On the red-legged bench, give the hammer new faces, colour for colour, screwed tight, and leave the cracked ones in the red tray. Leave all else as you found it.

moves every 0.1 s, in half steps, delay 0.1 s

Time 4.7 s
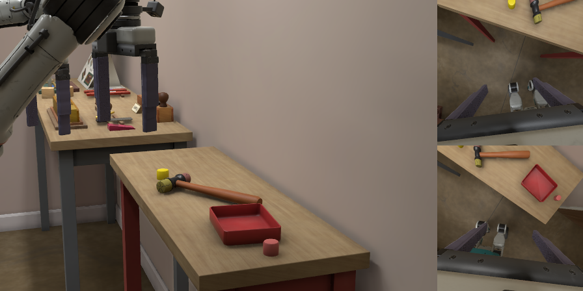C514 R459562536500600500569500427128e457507462 L407577600500600500569500428128e336522620

hold
R500494500 L500494500
R500480500e500482500 L500480500e500482500
R500464500e500464500 L500464500e500464500
R500454500e500456500 L500454500e500456500
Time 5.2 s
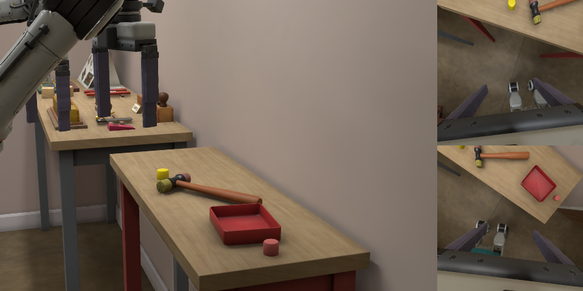C514 R459559536500600500569500427128e457506462 L407574600500600500569500428128e336521620

R500452500e499456502 L500452500e501456498
R500456500e500458500 L500456500e500458500
R500468500e503460499 L500468500e499462502
R500486500e503476499 L500486500e499478502
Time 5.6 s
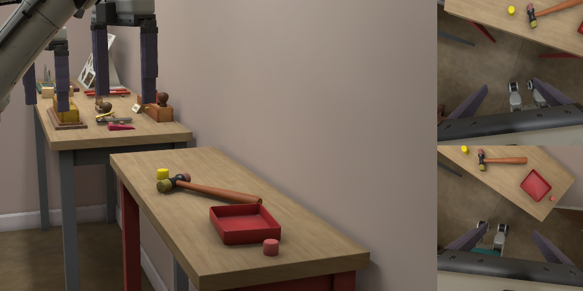C514 R459549536500600500569500427128e457496462 L407564600500600500569500428128e336511620

hold
hold
hold
hold
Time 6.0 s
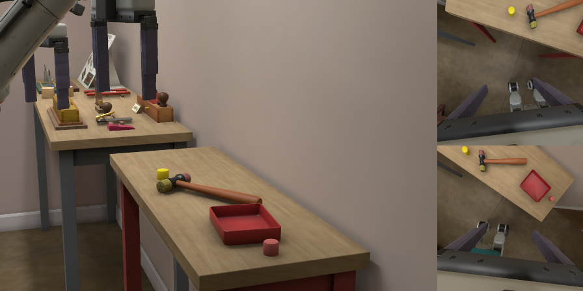C514 R459548536500600500569500427128e458493462 L407563600500600500569500428128e336508620

hold
B508500504
B521500510
B537501517
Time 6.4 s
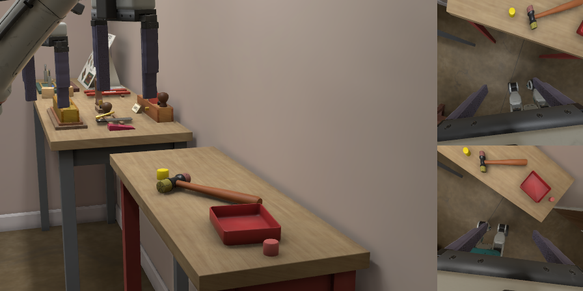C514 R460548538500600500569500428128e458493463 L407562602500600501570500428128e336508621

B548501522
R502502505 B554501525
B553501525
L498500499 B547501523
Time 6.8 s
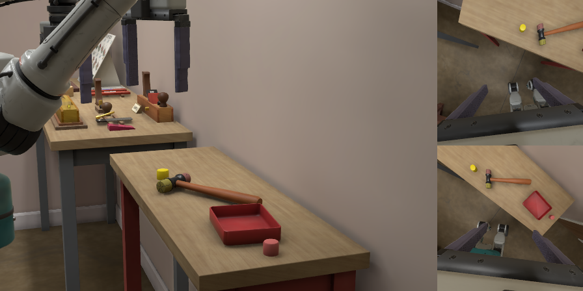C514 R473548561500600500574500433128e474493483 L416563621500600500574500433128e342508633

B536501517
L499498497 B521500510
R498498495
hold
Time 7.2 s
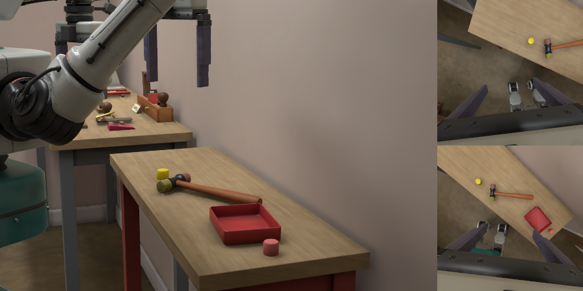C514 R480548576500600500577500436128e487493502 L420563634500600500577500437128e347508644

hold
hold
hold
hold
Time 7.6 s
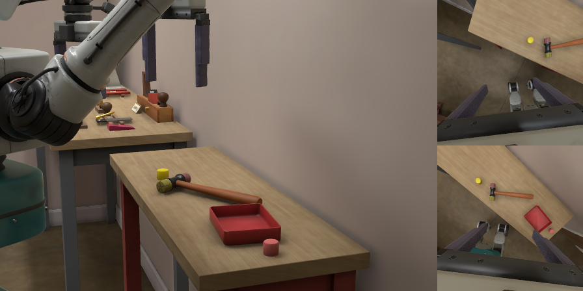C514 R480548575500600500577500436128e487493501 L420563633500600500577500436128e347508644

hold
R502500501500510500500 L504502499500490500500
R503502503500520500497 L510506497502480501496
R505502504500530500500e502502505 L515508494504472501500
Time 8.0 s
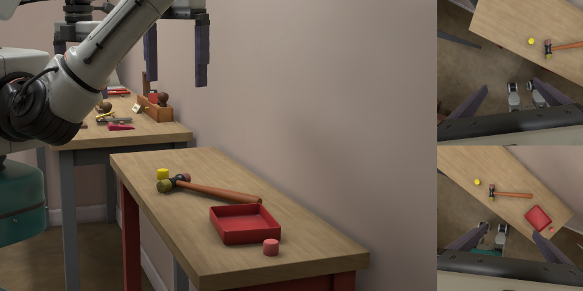C514 R480548575500600500574500432128e487493501 L421563633500600500580500441128e347508644

R507502505500536500494 L517508493504464501494
R507504505500538500500e507508505 L519508494502462501500
R507504505500538500500e507508505 L519508494502462501500
R507504505500536500500 L518508496503462503500
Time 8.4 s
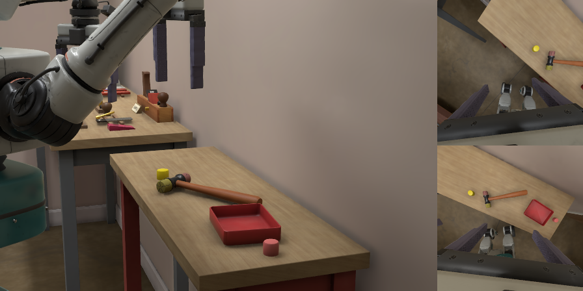C514 R481549576500600500553500415128e487494502 L424565631499600502593502464122e351506642

R507502505500536500500 L517508493503462503496
R506502506500538500496 L517508493504462501500
R506502506500538500494e507506505 L517508495504462501497e520486486
R505502504500538500500 L519508494504462501500e520486484
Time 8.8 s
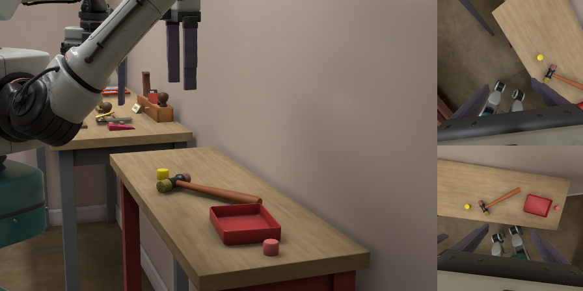C514 R483549577500600500526500404116e487494503 L428567630496600504600505493115e357504639

R508504503500538500500 L519508494504462501500e522490486
R507504505500538500500 L517508493504464501500e522494486
R506504506500538500495e501502503 L517510493502464501496e522494486
R506502506501536498500e503504503 L519510494502462501500
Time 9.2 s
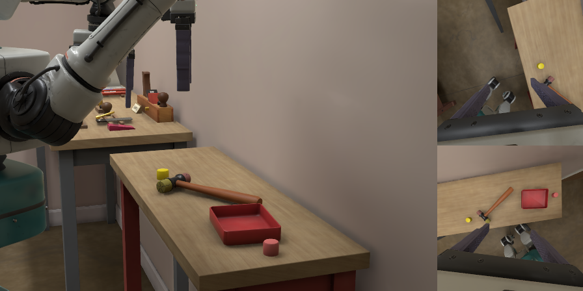C514 R484550578500600500497500400111e487494504 L432569628493600505598506521111e362502636

R507502505500536500500 L519508494504462501500
R505502504500538500500e505506504 L517508493504462501500
R507502505500538500496 L517508493504462501495
R506504506500538500500 L517508493504462501500
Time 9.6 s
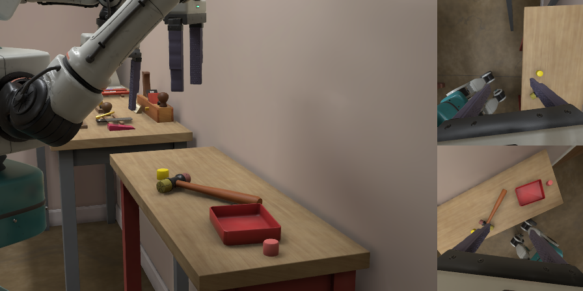C514 R485551579500600500469500405107e488495505 L436571627490599505587506549106e367501632

R506504506500538500500 L517508493504464501500
R507502505502536501500 L517508493502464501500
R507502505502536501496e510510501 L519508494502462501496
R507502505500538500500e509510505 L518510491504462501500
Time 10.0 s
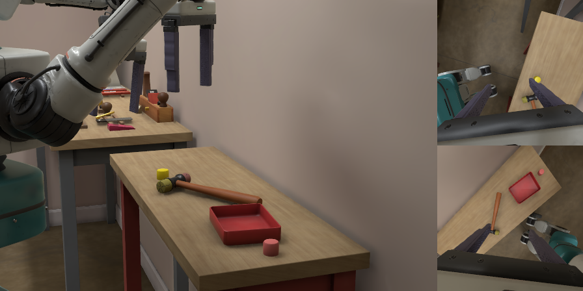C514 R487551580500600500443500418103e487494506 L440572626488599504569506572102e373501629

R507504505500538500497 L518510491504462501500
R505504504501538498500 L517508493504462501500
R505502504500538500500 L517508493504462501495
R507504505500538500500e504504506 L519508494504464501500
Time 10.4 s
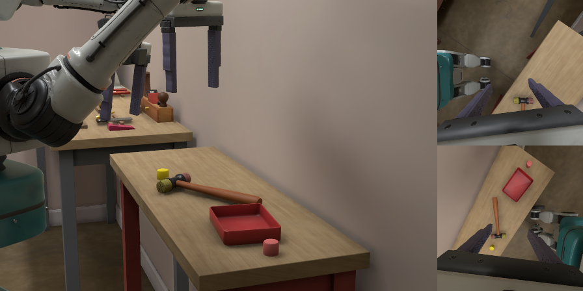C514 R488552581500600500422500438100e488495507 L444574624485599503545504589097e378502626

R506504506500538500496e508508507 L520510492502464501500
R507502505500538500500 L518510491504462501500
R507502505500536500500 L517508493504462501496e522502480
R507502505500536500500 L517508493504462501500
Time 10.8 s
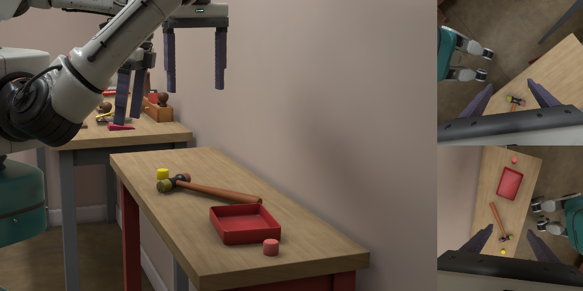C514 R490553582500600500407500463096e489496508 L448576622483599501518502598093e384503623

R507504505500538500496 L520508492502462501500
R504504506500538500500 L520508492502462501500
R504502506500538500497e504506506 L518508491502464501495
R507502505500538500500 L518508491499464502500
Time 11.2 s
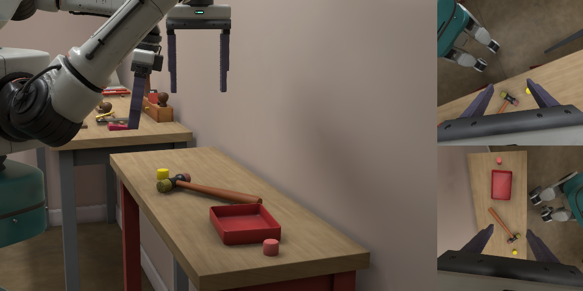C514 R491553583500600500400500491089e487495509 L452578620483598498488500599088e388505619

R509504505500538500500 L520508492497462501500
R507504505500536500500e507506505 L520510490496462501500
R505502504500536500496e509510503 L518510489496462499496e512520508
R507502505500538500500 L520508490498462499500e509520510
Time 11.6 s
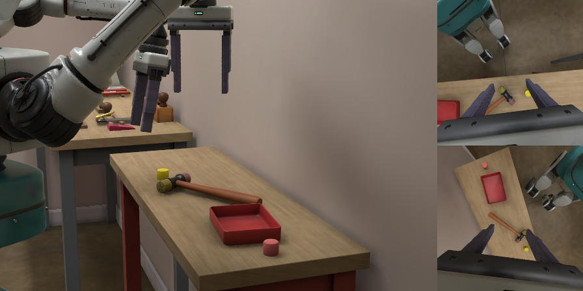C514 R492554584500600500402500520085e489496510 L456580618483598490460502592084e392508618

R506502506500538500500 L520508492497462501500
R506502506501538498500 L520508492496462501500e511520506
R507504505501538498496e501502504 L520510490496464501495e507520509
R507504505500538500500 L520508492496464501500
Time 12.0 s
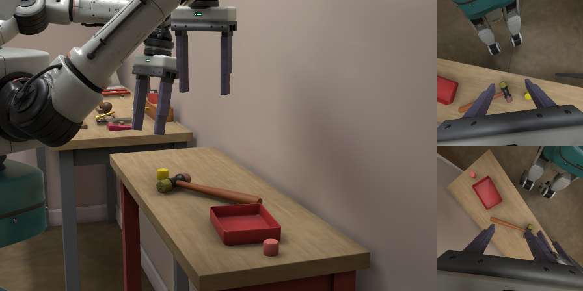C514 R494555586500600500412500548081e488495511 L461582616487598484436504576079e395513620

R507504505500538500497 L520508490497462501500
R505504504500536500500e501502504 L520510490497462501500
R505502504500536500500 L522508493498462499496
R507502505500538500500e509510505 L522508493496462499500e501512509
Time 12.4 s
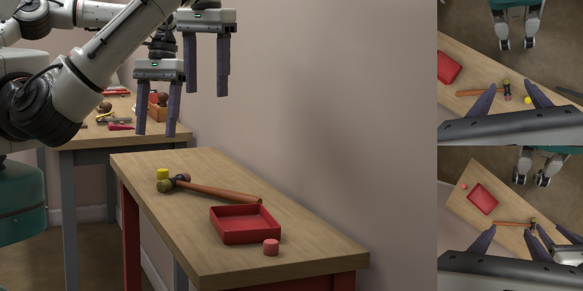C514 R495555586500600500429500570078e488496512 L465584614491597478416505555075e396515620

R507502505500536500500e509512505 L520508492496466501500e501514511
R503502503500522500500 L512504496497478501500e500510506
R502500501500506500497 Le499502502
R500500500500500500497 L500500500
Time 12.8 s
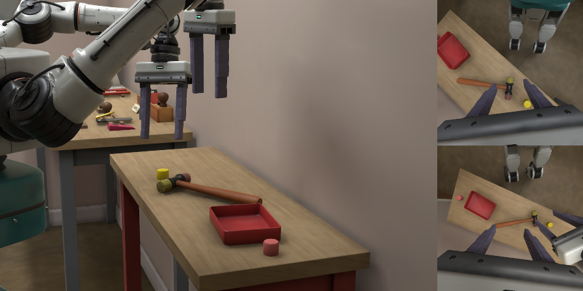C514 R496556587500600500445500584078e490497513 L469585613496597475407505536075e397518621

R500500500500500500497
hold
hold
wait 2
R503502503500516500500 L510504497498484499497
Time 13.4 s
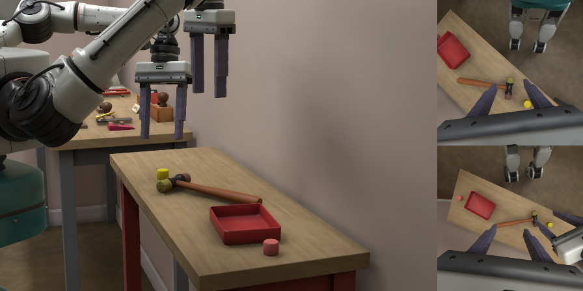C514 R496556587500600500445500584075e490497513 L468585613496597475407505536075e397518621

R505504504500532500497 L519506494498468499495
R507504505500538500500 L522508493497462501500
R507502505500538500500 L522508491496462501500
R507502505500538500500e501502504 L522508493496462501500
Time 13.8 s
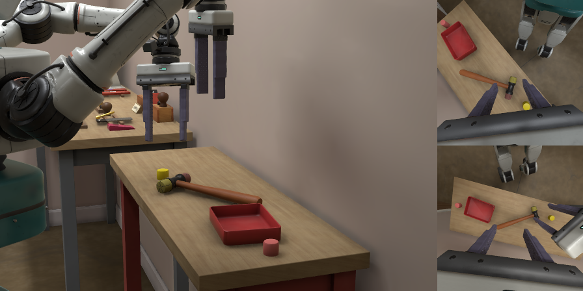C514 R497556588500600500462500593075e489497514 L472586612501596473402506518070e397518621

R507502505500538500500e507508505 L521508495496462501496
R507504505500538500495 L523508493497462501500
R506504506500538500493 L523508493497462501500
R504502506500536500500e504508506 L522508493496462501500
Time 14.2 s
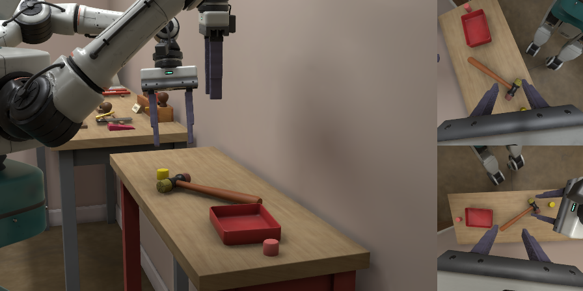C514 R499557589500600500491500600067e489498515 L476588610508596472401505489066e397518622

R505502504500536500500 L521508495496462499495
R507504505500538500500 L521508495498462499500
R507502505500538500496 L522508493497462501500e498504506
R507502505500538500500 L521510495496462501500
